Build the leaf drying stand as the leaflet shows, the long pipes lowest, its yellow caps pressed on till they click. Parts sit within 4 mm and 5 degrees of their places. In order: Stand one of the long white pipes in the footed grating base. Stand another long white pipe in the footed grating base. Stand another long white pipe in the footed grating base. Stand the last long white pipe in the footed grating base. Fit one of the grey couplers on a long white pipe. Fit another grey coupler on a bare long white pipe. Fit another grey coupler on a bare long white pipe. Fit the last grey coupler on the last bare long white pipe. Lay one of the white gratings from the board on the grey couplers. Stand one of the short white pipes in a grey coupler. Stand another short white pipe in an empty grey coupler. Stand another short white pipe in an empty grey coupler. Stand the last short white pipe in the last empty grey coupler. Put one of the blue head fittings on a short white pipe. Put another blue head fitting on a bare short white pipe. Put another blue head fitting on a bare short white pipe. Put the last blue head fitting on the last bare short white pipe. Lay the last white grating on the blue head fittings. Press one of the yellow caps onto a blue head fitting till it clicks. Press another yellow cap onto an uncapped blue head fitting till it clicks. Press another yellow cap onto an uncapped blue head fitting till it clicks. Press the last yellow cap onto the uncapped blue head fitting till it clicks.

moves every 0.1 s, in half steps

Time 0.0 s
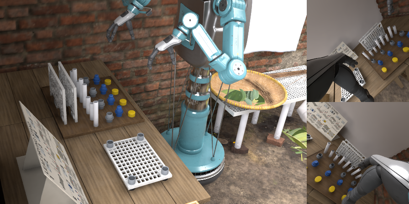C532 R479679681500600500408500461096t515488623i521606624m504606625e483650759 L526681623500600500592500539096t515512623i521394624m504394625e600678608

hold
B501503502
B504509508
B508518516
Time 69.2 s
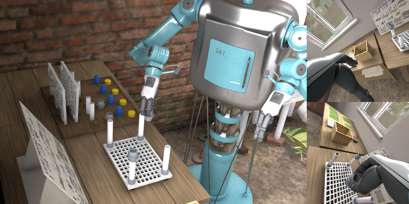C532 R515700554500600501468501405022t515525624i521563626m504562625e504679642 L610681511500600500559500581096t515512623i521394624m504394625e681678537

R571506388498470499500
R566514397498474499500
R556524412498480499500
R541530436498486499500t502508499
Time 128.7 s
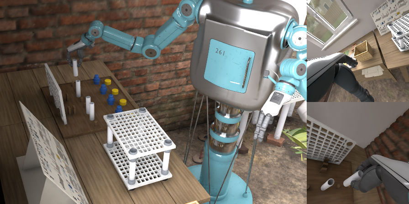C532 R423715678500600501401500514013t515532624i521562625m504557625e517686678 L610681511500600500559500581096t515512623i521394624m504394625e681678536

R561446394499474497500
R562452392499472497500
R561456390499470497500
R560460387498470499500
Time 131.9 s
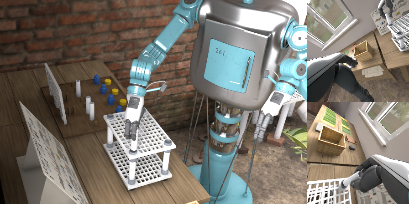C532 R500695513501600502472502404013t515531624i521562625m504556625e514665604 L610681511500600500559500581096t515512623i521394624m504394625e681678537

R499502502
R496504503497500501500
R496508503496500500500
R496510503496500498500
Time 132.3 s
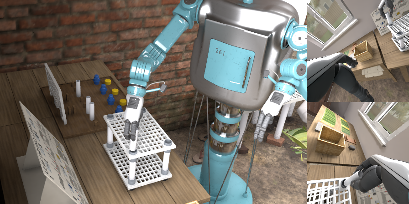C532 R500696513501600500472501404013t515531624i521563625m504557625e514666606 L610681511500600500559500581096t515512623i521394624m504394625e681678537

R500510500
R500510500
R500510500
R499512502
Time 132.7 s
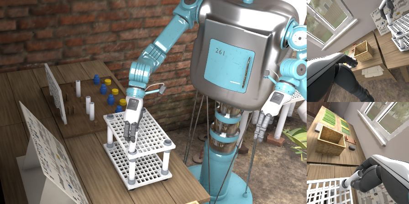C532 R500698513502600499472500404013t515531624i521562625m504557624e514667606 L610681511500600500559500581096t515512623i521394624m504394625e681678537

R500516500t501505499i500495499
R500516500t501506499m500499500
R500512500t501505499
R500510500t501502499i500497499
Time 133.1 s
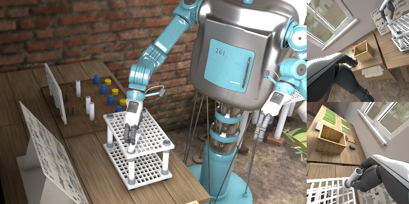C532 R500701513502600500472500404012t515532624i521562625m504556624e514668606 L610681511500600500559500581096t515512623i521394624m504394625e681678537

R500510500
R500510500
R500510500
R500506500
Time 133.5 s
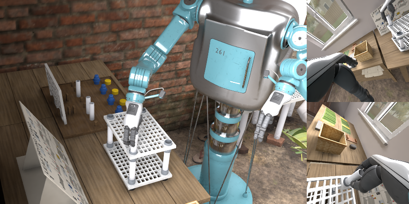C532 R500703513502600500472500404013t515531624i522562625m504556624e515668607 L610681511500600500559500581096t515512623i521394624m504394625e681678537

hold
hold
hold
R500502500
R500504500
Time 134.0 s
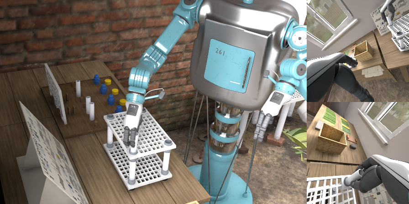C532 R500703513502600499472500404013t515531624i522562625m504556624e515668607 L610681511500600500559500581096t515512623i521394624m504394625e681678537

R500506500
R500506500
hold
R500502500
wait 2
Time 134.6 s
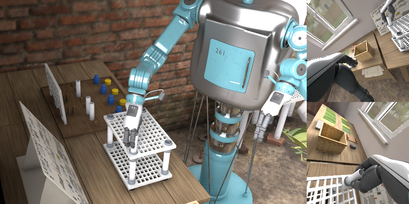C532 R500704513502600500472500404014t515530624i522563625m504556624e515669607 L610681511500600500559500581096t515512623i521394624m504394625e681678537

R500500500t500502500i500499500
Rt500500501i500500501
Rt500499500i500501500m500501500
R500498500t500498499i500501499m500502500
Rt500498499i500502499m500503500
R500494500t500497500i500503500m500504500
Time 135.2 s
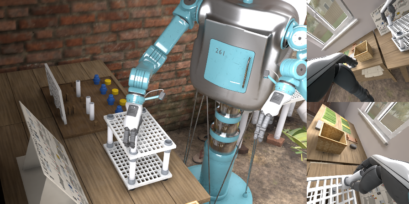C532 R500704513502600500472500404018t515528624i522564625m504558624e515669607 L610681511500600500559500581096t515512623i521394624m504394625e681678537

R500482500t500491501i500509501m500513501
R500468500t500491501i500509501m500515501
R500448500t500494500
R497436505502502501500
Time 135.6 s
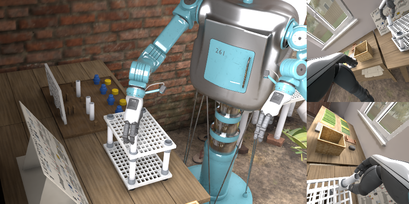C532 R500695513502600499472500404038t515520624i522573626m504573625e514667606 L610681511500600500559500581096t515512623i521394624m504394625e681678537

R485438528502506501500t500499500
R470452557501512498500
R454468587501518498500
R443478608500522500500
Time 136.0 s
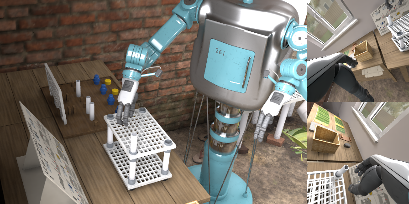C532 R493686527502600500462500407039t515519624i522574626m504574625e508668613 L610681511500600500559500581096t515512623i521394624m504394625e681678537

R439488619502526501500
R440494622503528499500
R438502621503530499500
R437506623503532499500
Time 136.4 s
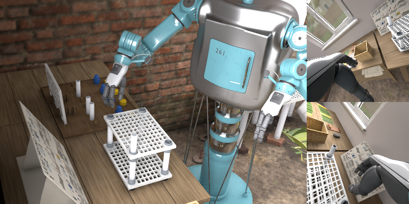C532 R480685553501600499444500417039t515519624i522574626m504574625e501674632 L610681511500600500559500581096t515512623i521394624m504394625e681678537

R439512624503532499500
R440518622502534501500
R441524620502536501500
R441526620503536499500e501502605
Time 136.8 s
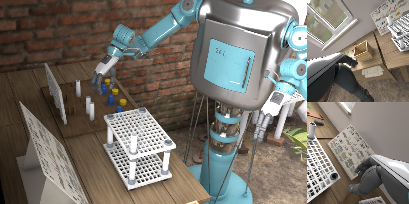C532 R468689578501600499425500434039t515519624i522574626m504574625e500677653 L610681511500600500559500581096t515512623i521394624m504394625e681678537

R441530620503536499500
R442534619502536501500
R444538615502536501500
R444540615502536501500
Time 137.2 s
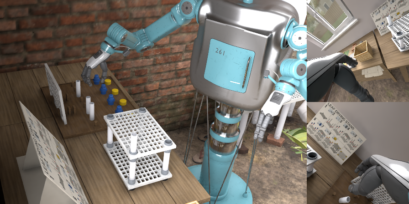C532 R456696604501600499410501456039t515519624i522574626m504574625e503677674 L610681511500600500559500581096t515512623i521394624m504394625e681678537

R445544616502534501500
R445544616502534501500
R445546616502534501500
R446546614502532501500
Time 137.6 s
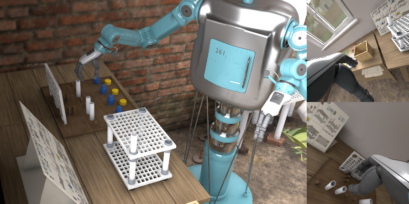C532 R444706628501600499402501479039t515519624i522574626m504574625e511678687 L610681511500600500559500581096t515512623i521394624m504394625e681678537

R446548614502530501500
R446550614502530501500
R447554612502528501500
R447556608502526501500
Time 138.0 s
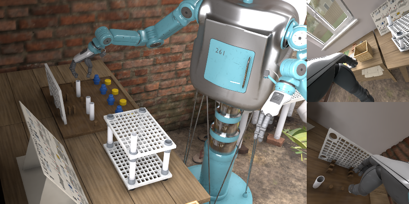C532 R433716653501600500400501500039t515519624i522574626m504574625e517679693 L610681511500600500559500581096t515512623i521394624m504394625e681678537

R454558596502522501500
R463556578502516501500
R476546549
R488534523499504502500
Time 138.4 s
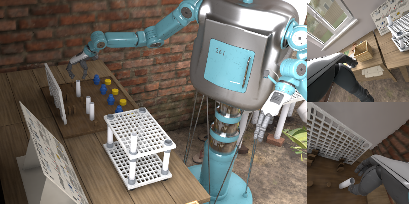C532 R427727667501600500400501510039t515519624i522574626m504574625e518679693 L610681511500600500559500581096t515512623i521394624m504394625e681678537

R496520507
hold
hold
hold
R500510500t500506500i499493500m500495500
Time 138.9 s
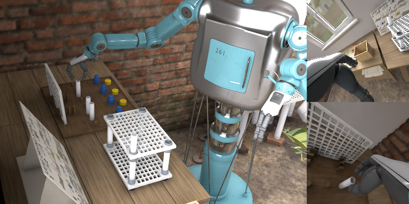C532 R426728668500600499401500511039t515519624i522574626m504574625e518679692 L610681511500600500559500581096t515512623i521394624m504394625e681678537

R500524500
R500542500t500505500i500493500m500495500
R500550500t500504500i500493499m500495500
R501544498t500504500i500493500m500495500
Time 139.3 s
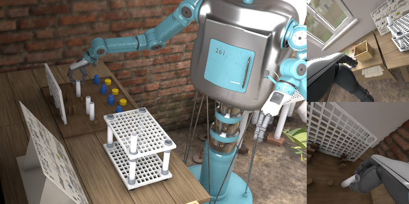C532 R426736668501600500401501511026t515525624i521565626m504568625e519681690 L610681511500600500559500581096t515512623i521394624m504394625e681678537

R501530498t500504500i500494500m500495500
R500514500t500505500i500494500m500495500
R500506500t500500499i500498500m500495500
Rt500499500i500499499m500495500
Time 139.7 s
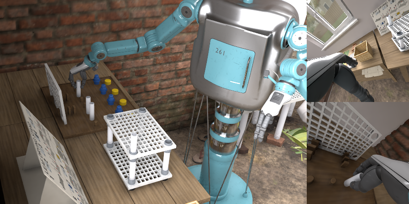C532 R426740668500600500401500511017t515528625i521560626m504561625e519682689 L610681511500600500559500581096t515512623i521394624m504394625e681678537

Rm500495500
Rm500494500
Rt500504499i500497499m500500499
Rt501509498i500495499m501500499
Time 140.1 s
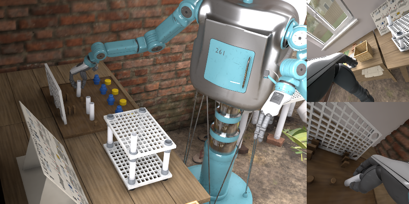C532 R426740667500600500401500511016t515527625i521559625m504557626e519682689 L610681511500600500559500581096t515512623i521394624m504394625e681678537

R500492500t501510498i500494499m501499499
R500478500t500506499i499496499
R501460498m500498499
R503446495500498500500
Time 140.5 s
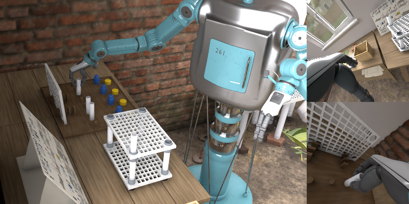C532 R427736667500600500401500510015t515529624i521559626m504558626e519682690 L610681511500600500559500581096t515512623i521394624m504394625e681678537

R516438479501492498500
R534440452501486498500
R551442430501482498500e511496517
R565444412501476498500t501507498i500495498e509498514
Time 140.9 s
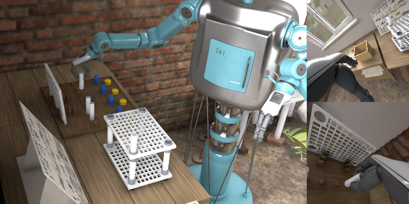C532 R433723658501600500400501502015t515528624i521559626m504558625e521680694 L610681511500600500559500581096t515512623i521394624m504394625e681678537

R572444402501472498500m500498499e503498506
R577446398501468498500t501508498i500494498
R577450398501466498500
R578452396499464497500
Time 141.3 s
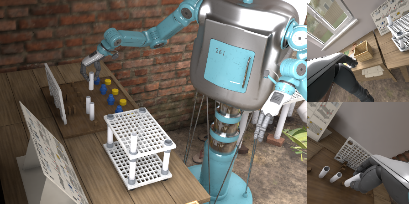C532 R448712637501600502402501480014t515529624i521559625m504558625e521680694 L610681511500600500559500581096t515512623i521394624m504394625e681678537

R578452396499464497500
R579454397502462496500
R579456397502460496500
R582456396501460498500
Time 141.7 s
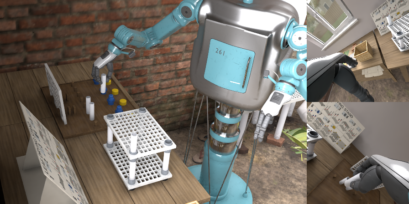C532 R465702616501600503411503454014t515529624i521559625m504558625e514679688 L610681511500600500559500581096t515512623i521394624m504394625e681678537

R584460397499460497500
R584462397499458497500
R585466396499458497500
R586468394501460498500
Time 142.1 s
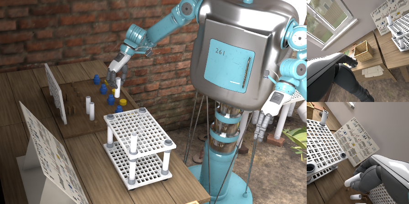C532 R482694594501600504428503430014t515529624i521559625m504558625e505679673 L610681511500600500559500581096t515512623i521394624m504394625e681678537

R586474394501460498500
R584478393501460498500
R584482393500462496500
R584486393499464497500
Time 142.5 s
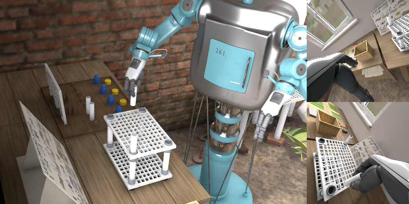C532 R500689571501600506451505413014t515529624i521559625m504558625e503680650 L610681511500600500559500581096t515512623i521394624m504394625e681678537

R584492393499464497500
R582494392499466497500
R583500390499468497500
R581506389498470499500
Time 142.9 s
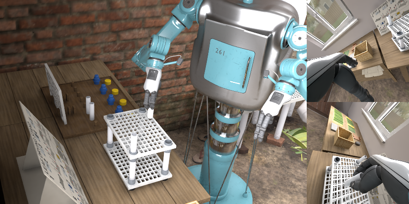C532 R517688548501600507474507404014t515529624i521559625m504558625e508678627 L610681511500600500559500581096t515512623i521394624m504394625e681678537

R577514398498474499500
R567522409498480499500e523472435
R549530433498486499500e501466460
R525530461e493480483
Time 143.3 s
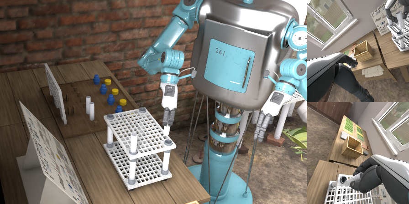C532 R531692529499600507490507401014t515529624i521559625m504558625e513672613 L610681511500600500559500581096t515512623i521394624m504394625e681678537

R508524484498498499500
R503514495t500506499i500496499
Rt500505499
hold
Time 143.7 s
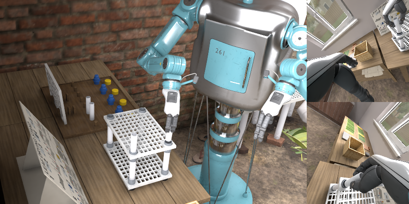C532 R533696527500600507491507401015t515529624i522559625m504558625e513672612 L610681511500600500559500581096t515512623i521394624m504394625e681678537

Ri499496499
hold
R497504501496500495500
R495508502493500492500
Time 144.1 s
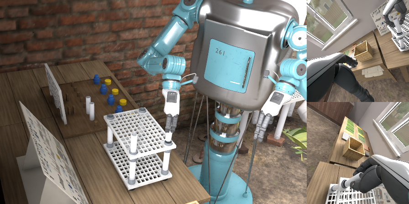C532 R533696527501600505491505401015t515529624i521559626m504558625e513673613 L610681511500600500559500581096t515512623i521394624m504394625e681678537

R495510502
R500510500
R501510498
R500510500
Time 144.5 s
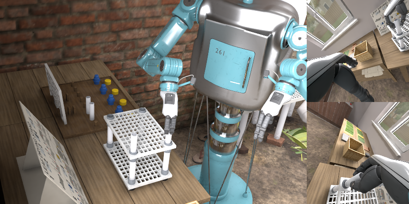C532 R532698527503600503491504400015t515529624i521559626m504558625e513674615 L610681511500600500559500581096t515512623i521394624m504394625e681678537

R500510500
R500512500
R500512500
R500510500
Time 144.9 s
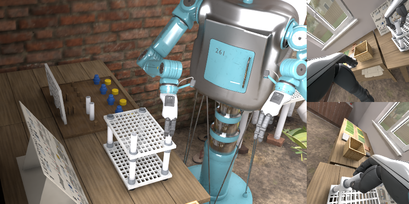C532 R532700527503600503491504400015t515529624i521559626m504558625e513675615 L610681511500600500559500581096t515512623i521394624m504394625e681678537

R500510500
R500510500
R500510500
R500510500
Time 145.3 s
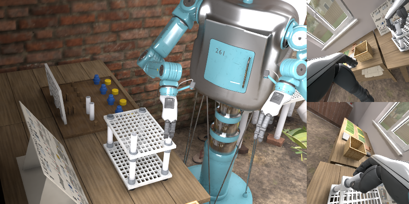C532 R532702527503600503491504400015t515529624i521559626m504558625e513676616 L610681511500600500559500581096t515512623i521394624m504394625e681678537

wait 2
Rt500505499i500497499m500499500
R499502502t500502500i500499500
Rt500499500i500501500m500501500
R500502500t500499500i500501500
R500500500t500498500i500502500m500502500
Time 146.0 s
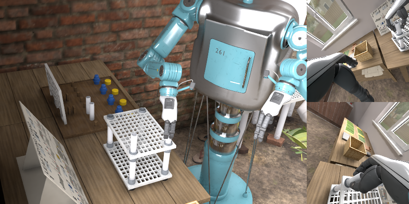C532 R532703527503600503491504400017t515527625i521560626m504559625e514676616 L610681511500600500559500581096t515512623i521394624m504394625e681678537

R500494500t500498500i500503500m500503500
R500482500t500495500i500507500m500508500
R500470500t500490500i500513500m500514500
R499452502500502500500t500493500
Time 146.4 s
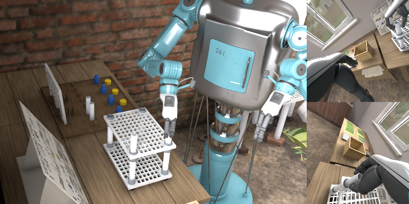C532 R532699527503600503491504400031t515522625i521568626m504567625e513675615 L610681511500600500559500581096t515512623i521394624m504394625e681678537

R494440506500504500500t500497500
R478440525500508500500
R456452549500514500500
R436466575500520500500
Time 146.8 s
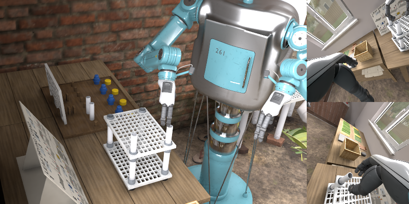C532 R528688532503600503485503401040t515519625i521574626m504574625e509672617 L610681511500600500559500581096t515512623i521394624m504394625e681678537

R423478590502526501500
R416490598502530501500
R414500599502532501500
R414510599502534501500
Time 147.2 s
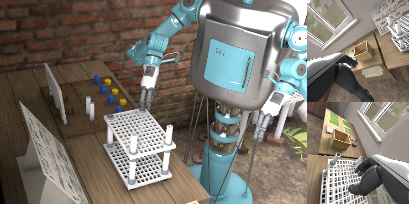C532 R511685552503600502465503406040t515519625i521575626m504574625e500674634 L610681511500600500559500581096t515512623i521394624m504394625e681678537

R414518599502536501500
R415526597502536501500e480494611
R417532596501538503500
R418540595501538503500
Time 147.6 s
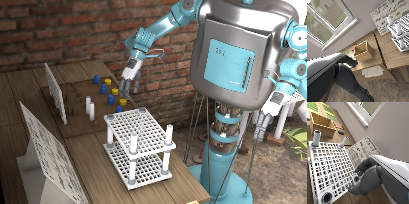C532 R493690573503600501441503419040t515519625i521575626m504574625e496673658 L610681511500600500559500581096t515512623i521394624m504394625e681678537

R419544593501538503500
R419546593502538501500
R420550591502540501500
R421552589501538503500
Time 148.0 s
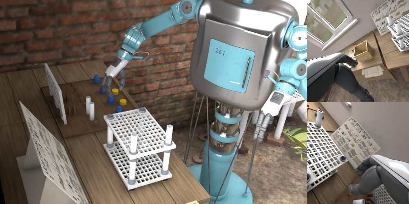C532 R476700593503600500421503439040t515519625i521575626m504574625e499669679 L610681511500600500559500581096t515512623i521394624m504394625e681678537

R421554589501536503500
R421554589501534503500
R424556589501534503500
R425560587501530503500
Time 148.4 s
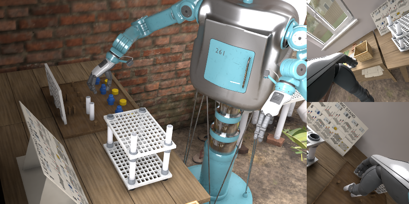C532 R460711612502600500408501461040t515519625i521575626m504574625e504666692 L610681511500600500559500581096t515512623i521394624m504394625e681678537

R428562584501528503500
R437562573501524503500
R449560559499518502500
R467550537500510500500
